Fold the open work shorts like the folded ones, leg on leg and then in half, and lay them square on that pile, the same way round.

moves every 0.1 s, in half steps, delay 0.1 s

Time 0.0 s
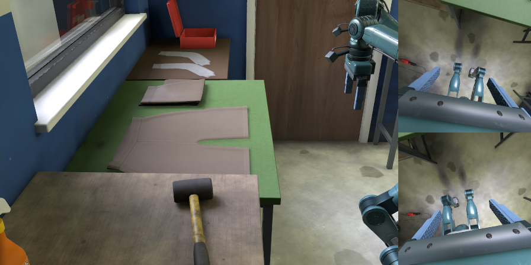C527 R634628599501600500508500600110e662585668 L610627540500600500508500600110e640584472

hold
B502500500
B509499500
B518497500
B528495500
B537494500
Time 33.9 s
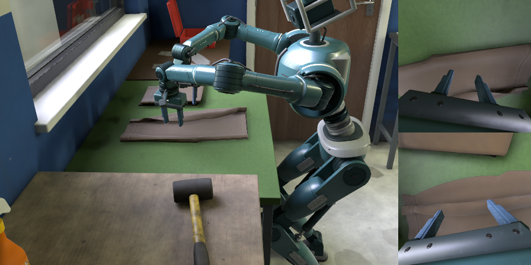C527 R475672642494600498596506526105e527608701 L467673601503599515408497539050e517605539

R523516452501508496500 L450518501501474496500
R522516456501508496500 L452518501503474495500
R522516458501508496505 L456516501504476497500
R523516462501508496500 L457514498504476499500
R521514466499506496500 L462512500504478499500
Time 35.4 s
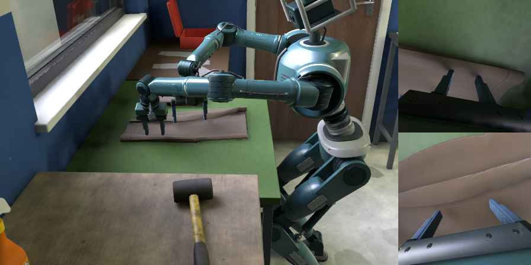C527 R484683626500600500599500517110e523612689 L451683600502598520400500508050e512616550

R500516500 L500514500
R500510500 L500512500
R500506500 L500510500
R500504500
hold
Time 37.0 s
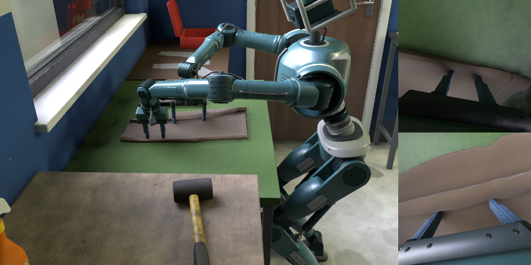C527 R483686633500600500599500517110e524614693 L451686600501598520400500508050e512617550

R497500519
R497498521
R497496521
R495494521e506490511
R495492519
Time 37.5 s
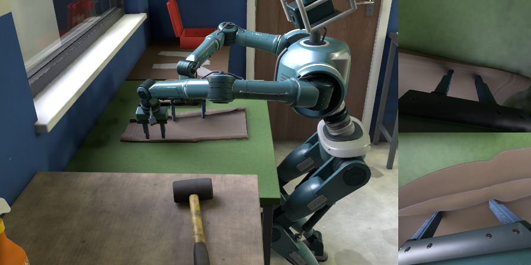C527 R482685638500600500599500517110e525614697 L451686600501598520400500508050e512617550

R497490519
R496490517
R496490515
R498492512
R499496508
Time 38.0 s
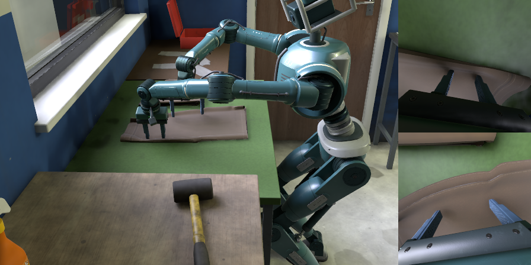C527 R481683642500600500599500517110e526612700 L451686600501598520400500508050e512617550

hold
hold
R503494508496504499495 L504490499500500500503
R507488517490506500490 L508474497500500500504
R508484523486508502500 L512464496
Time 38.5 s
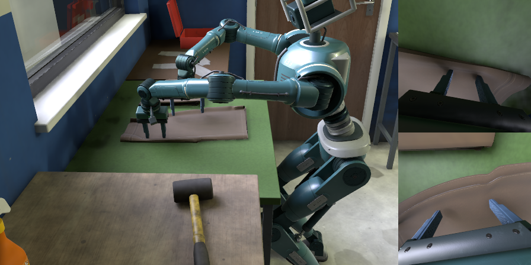C527 R482682644500600498599500515106e527612702 L451685600502598520400500508054e512617550

R508486523486510502494 L514466496500500500503
R507492519486510500500 L519478493
R506496515486510500495 L525488492500500500503
R506496515486510500500 L535494491
R506496515486510498496 L543496490502500500503
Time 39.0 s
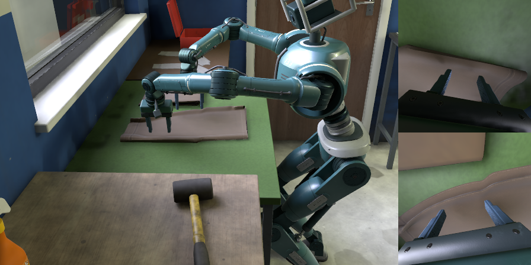C527 R483679649498599485600503506091e532613713 L456679599501598520400499508060e514611544

R504498514484508498500 L549498489504500497500
R504498514486508498495 L551498488504500497503
R506498511486508498500 L553498486
R506498511486508500495 L554498486502500500503e522480458
R504500512488508500500 L553498486504500499500e522482460
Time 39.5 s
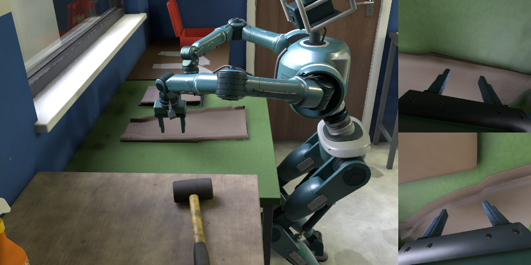C527 R485678653498596472600501498078e537616721 L470678596502598522400500508069e519607532

R503500510488508500496 L547498489504500499503
R503500508490506498500 L539498490
R503500506492504499500 L533500491
R501500504 L519500495
R500500502498502500500
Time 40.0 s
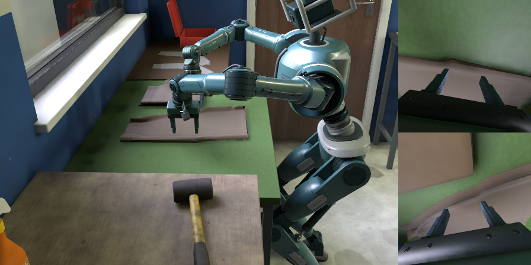C527 R486678655497593463600500493072e541618726 L481678593502597524400500508072e524604524

hold
hold
R503512504500490500500 L498512500502500500497
R503522508500480500500 L498522500502500500496
R501530510500478500500 L496530501
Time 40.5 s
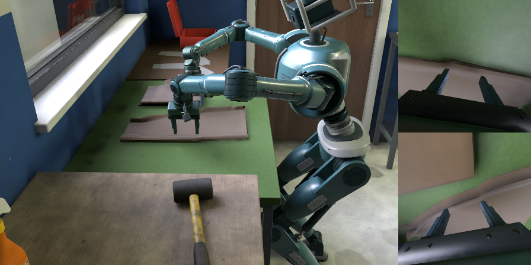C527 R486680656498593463600500497072e541619727 L481680593502597525400500508068e524604523

R501528508500482500500 L496528501
R501524506 L498522500
R500518502 L500516500
R500514502 L500512500
R500514500 L500514500
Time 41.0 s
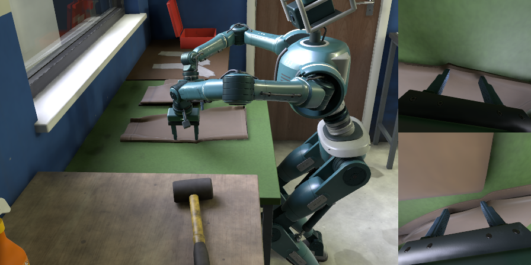C527 R486686657502593463600500507072e541623727 L480685594502597525400500508068e523607524

R500512500 L500514498
R500512500 L500512498
R500512500502498500500 L499512496
hold
hold
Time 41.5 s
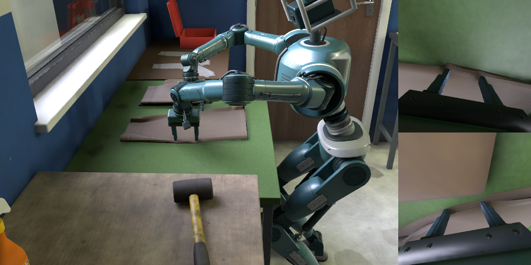C527 R486687657503593463600500507072e540623726 L480686594501597526400499508068e522608524

hold
R500504498
R500496498
R499490496
R499488496
R499496496 L499510496
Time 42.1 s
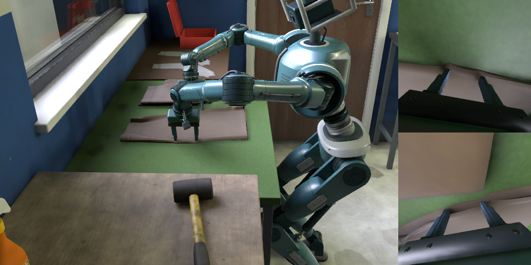C527 R486685657503593463600500508072e540623726 L480686594502597526400500508068e522608524

R497508496e497496496
R497514496
R500514498
R500510498
hold
hold
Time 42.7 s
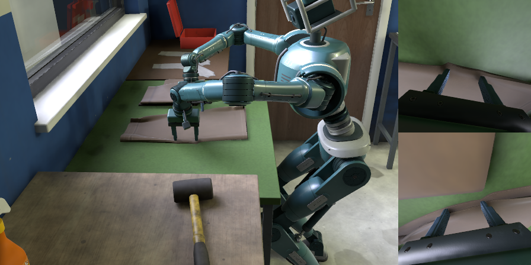C527 R486686656502593463600500507072e540623726 L480686594502597526400500508068e522608524

R500510500500500500492 L502510498498500498493
hold
hold
hold
R498510500500500500494 L500508498500500500494
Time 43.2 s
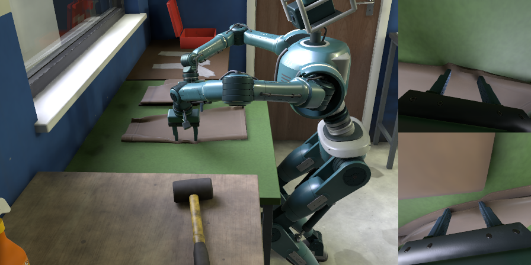C527 R486686656503593463600500508065e540623726 L480686594502597525400500508061e522608524

hold
hold
R500510500 L498508498
R500510500500500500492 L498508498498500500493
hold
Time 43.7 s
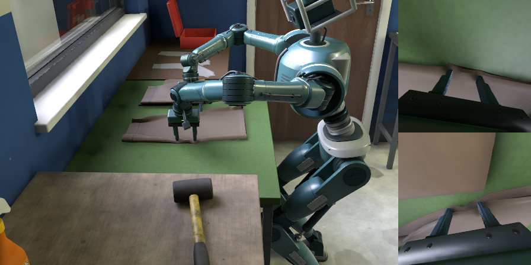C527 R486686656503593463600500507056e540623726 L480686594502597525400500508052e522608524

hold
hold
R500510502502500502493 L500508498500500500493
hold
hold
hold
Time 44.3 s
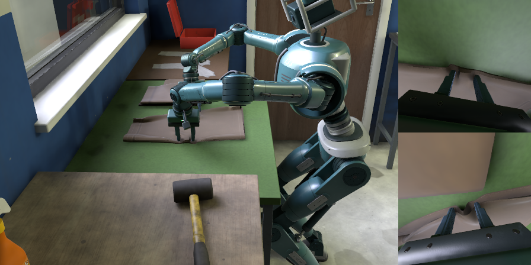C527 R486686656502593463600500508045e540623726 L480686594502597525400500508043e522608524

R498510502500500500494 L500508500500500500494
hold
hold
hold
R498510502502502500492 L500508500500500500493
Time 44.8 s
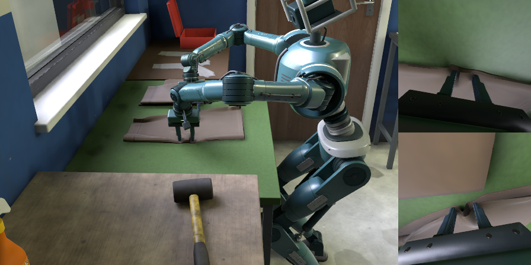C527 R486686656503593462600500508040e540623726 L480686594502597525400500508038e522608524

hold
hold
hold
R498510500502500502493 L500508498498500498493
R498510500506502501500
R500510502510504500493 L498508500496500501493
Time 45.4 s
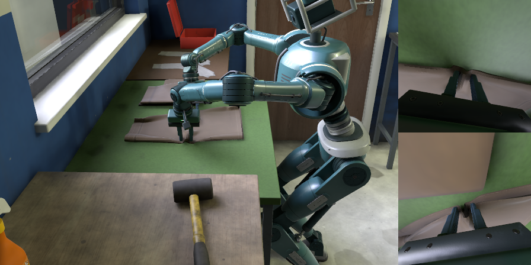C527 R486686656502593463600500507026e540623726 L480686594502597525400500508025e522608524

R500510502512506500500 L498508500496500501500
R500510502512506500490 L500508498494500501490
R500508500512506500490 L500508498496500501490
R498508500514506500494 L502508500496500499494
R498508500514506500494 L502508500496500499494
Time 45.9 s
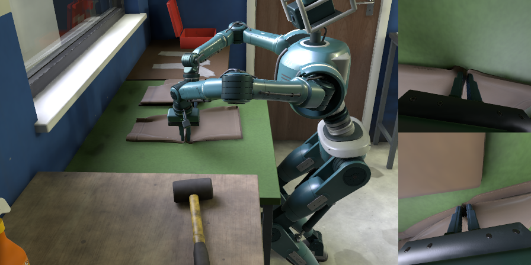C527 R486687656500596471600500502012e538620724 L480686594501598522400499508011e522607526

R500508502512506498495 L502510500494500499500
R502508502512506498495
R500508502510506499495 L502510498496500499500
hold
hold
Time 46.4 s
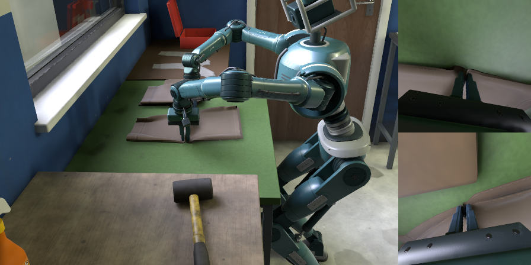C527 R486687656499598481600501497009e536617720 L480686594501598519400500507008e521606527

hold
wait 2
R502500502 L504500499
R502488502 L504488499e503486504
R500476502 L502478500
R500468500 L502468500
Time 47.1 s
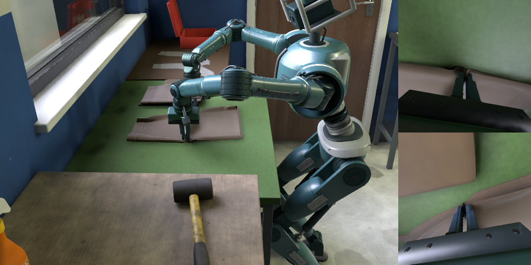C527 R486685656499598482600500497009e536617720 L480684594502598518400500507007e522605527

R500462500 L500462498
R500460500 L500458500
R500458500 L500458500
R498458500 L500456500
R500456500 L500458498
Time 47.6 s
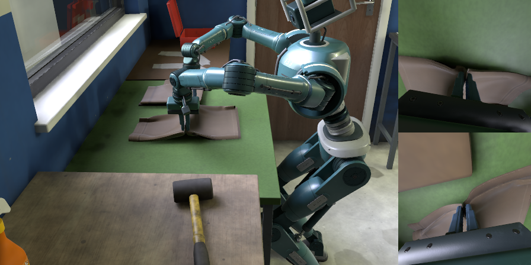C527 R486675656499598482600500496009e537613720 L480674594502598518400500507007e523601527

R500458500e506476497 L500458500
R500462500 L500462500
R500466500 L500464500
R500470500 L500470500
R500474500 L500476500e505484503
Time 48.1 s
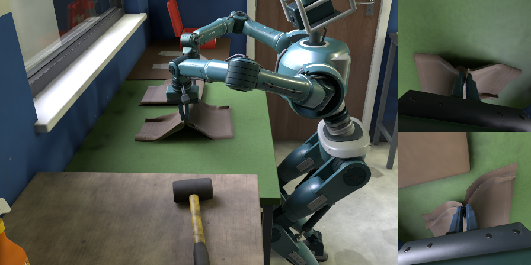C527 R486665656499598482600500496009e538608720 L480664594502598518400500507007e526598526

L500486500
R500496500
hold
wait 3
R500490500 L500490500
R500480500 L500480500
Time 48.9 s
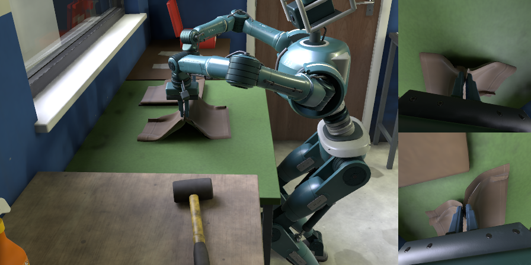C527 R486662656499598482600500496009e539606720 L480661594502598518400500507007e526595526

R500470500 L500472500
R500468500 L500468500
R500466500 L500464500
R502462500 L500462500
R502458500 L500460500
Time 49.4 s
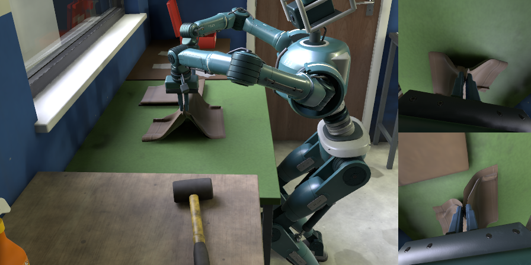C527 R486655656499598482600500496009e539604719 L480654594501598518400500507007e527593527

R500456500 L500458500
R500456500 L500456500
R500454500 L500454500500502500500
R500454500 L500452500
R500454502 L502452500e510478511
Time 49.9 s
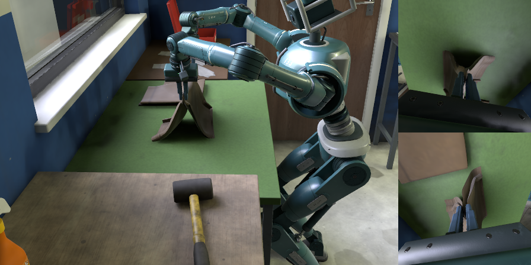C527 R486644656499598482600500497009e540599717 L480643594502598518400500508007e529590527

R500454500 L502454500
R502454500 L500454500
R502454500e504476487 L500456498
R500456500e504476487 L500458500
R500458500e502480488 L500458500
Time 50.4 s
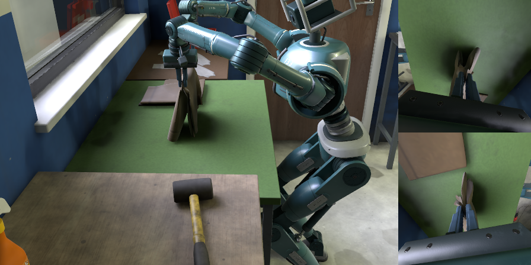C527 R486632656499598482600500496009e541594715 L480631594502598518400500508007e531585530

R500462500 L500460500
R500464500 L500464500
R500466500 L500468500
R500470500 L500472500
R502476500 L500476500
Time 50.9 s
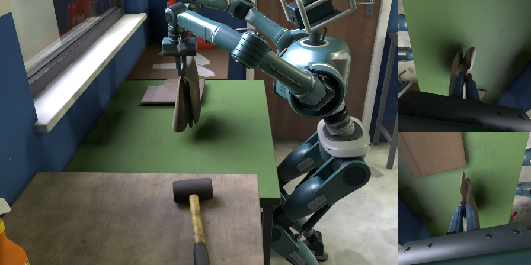C527 R486622656499598482600500496009e541590712 L480621594502598518400500508007e532582532

R502486500 L502486500
hold
L500498500
hold
hold
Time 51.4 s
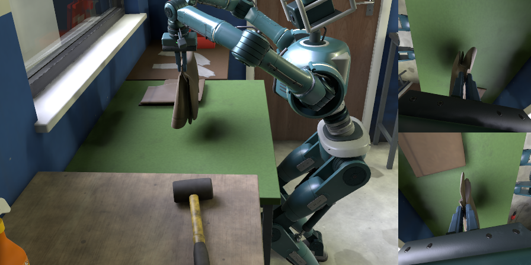C527 R486618656499598482600500496009e541589711 L480618594502598518400500508007e532581533

L500500500
hold
hold
hold
hold
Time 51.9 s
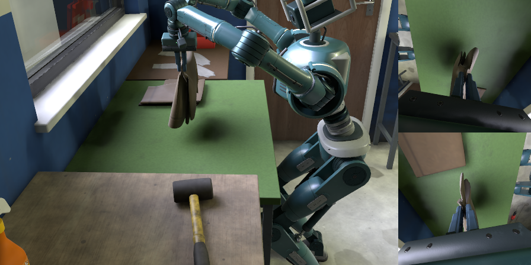C527 R486619656499598482600500496009e541589711 L480618594502598518400500508007e532581533

hold
hold
hold
hold
hold
